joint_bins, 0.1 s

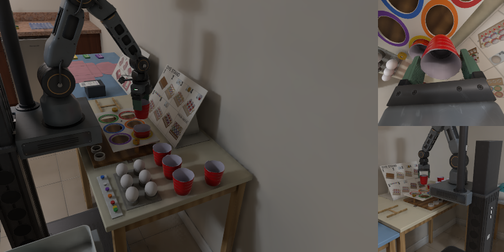R joints -4 16 132 -1 32 48, 389 24 175, 1 -1 -100, 68 73 0, 73. Torso joints 595. Base. Camera 17 -1050 705, 44 75 -49, 88 -48 6

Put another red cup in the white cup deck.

124 134 131 127 120 134 190 128 128 128 128
